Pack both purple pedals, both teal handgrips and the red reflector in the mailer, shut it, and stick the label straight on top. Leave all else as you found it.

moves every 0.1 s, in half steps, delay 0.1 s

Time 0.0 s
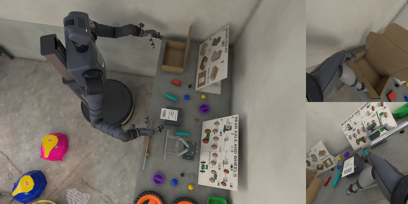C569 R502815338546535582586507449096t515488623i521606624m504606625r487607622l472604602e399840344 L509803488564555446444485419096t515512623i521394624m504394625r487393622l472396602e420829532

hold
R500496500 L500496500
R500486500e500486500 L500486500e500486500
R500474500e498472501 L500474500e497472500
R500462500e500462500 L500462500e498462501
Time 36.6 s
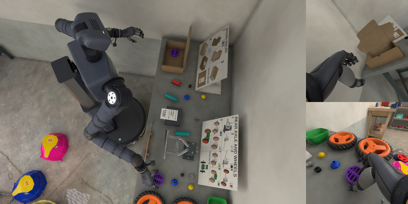C569 R506834249558582499499500400058t515498624i515597625m506543574r490540566l479539560e408788315 L473804496564577508424564491060t515491625i521416625m504416625r488415622l472413609e346764493

R501522502t500499500i500499500m500500501r499500500l500501500
R501512502t500497499m500500501r500500501
R500504500
Rt500497499
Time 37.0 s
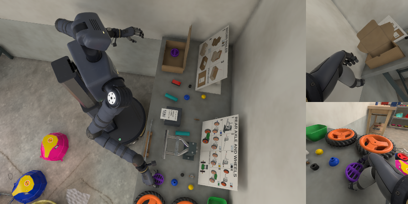C569 R506839249557582499498500400052t515501625i515593626m506543574r490540565l478540559e410790316 L473804496564577508424564491060t515491625i521416625m504416625r488415622l472413609e346764493

Ri500502500
Rt500505500i500497499
Rt500514501i500489500
Rt500514501i500489500
Rt500502500i500498500
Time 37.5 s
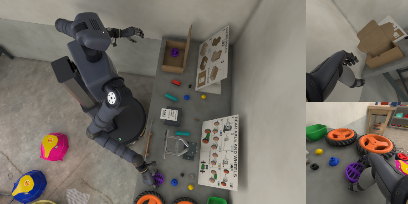C569 R506839249557582499498500400049t515504624i515591625m506543574r490540566l478540560e410790316 L473804496564577508424564491060t515491625i521416625m504416625r488415622l472413609e346764493

Rt500504500i500495500m500500499r500500499l501500499
Rt500509499i500490500m500500497r500500497l500500497
Rt501513499i501486500l501500497
Rt500512499i501488500m500500497r500500497
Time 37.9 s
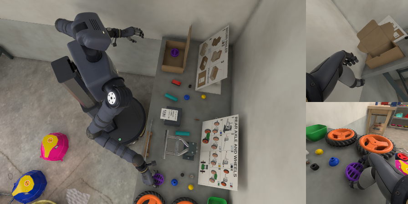C569 R506839249557582499498500400040t515510625i515585625m506543572r490540564l479540558e410790316 L473804496564577508424564491060t515491625i521416625m504416625r488415622l472413609e346764493

Rt500513499i501486499m500500497r500500497l501501498
Rm500500497l500500498
Rm500500497r500500497l500500498
R500494500m500500497r500500497l500500498
R497486500
R494472500m500500497r500501497l500501498e488486492
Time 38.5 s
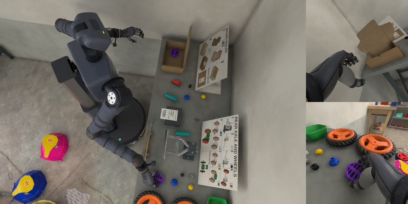C569 R506839249557582499498501400039t515510624i515585625m506543568r491540560l479540554e410790316 L473804496564577508424564491060t515491625i521416625m504416625r488415622l472413609e346764493

R490460501e481480490
R490456501e481478490
R490462501t501514499m500501498r499501499l500501499e485480492
R494478500e490488495
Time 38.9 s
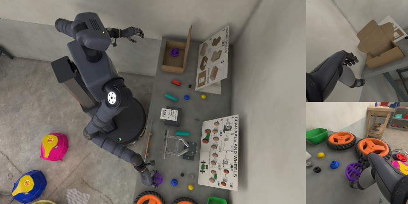C569 R504831249557582499498501400039t515510624i515585625m506543565r491541557l479541552e407786314 L473804496564577508424564491060t515491625i521416625m504416625r488415622l472413609e346764493

Re497496497
Rm500501499r500502499l500500499
hold
R503496500
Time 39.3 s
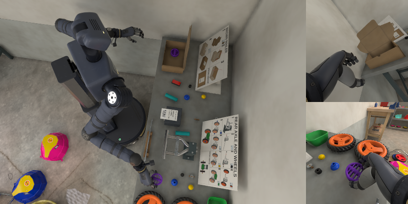C569 R504828249557582499498501400040t515510624i515585625m506545563r490542556l478542551e406785314 L473804496564577508424564491060t515491625i521416625m504416625r488415622l472413609e346764493

R508484501
R518468500501498502500
R545452504503494503500
R570438509505492503500e539488435
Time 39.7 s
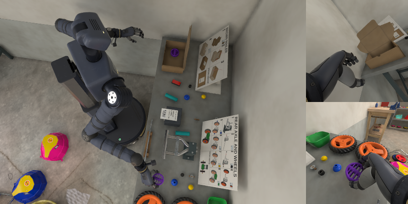C569 R507823249557582500499501400040t515510624i515585625m506545562r490543556l478542551e406784311 L473804496564577508424564491060t515491625i521416625m504416625r488415622l472413609e346764493

R584436512505490503500e553486426
R589438519505488503500e564486427
R590440526507488505500e574488432
R590442531507486505500e579486435
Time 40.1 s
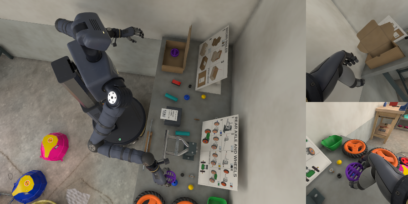C569 R523811252555583507506505400040t515510624i515585625m506545562r490543556l478542551e418781297 L473804496564577508424564491060t515491625i521416625m504416625r488415622l472413609e346764493

R589448537507484505500e580484443
R587452544505484503500e582482451
R582456556505482503500e580482461
R575462567505478503500e575482468
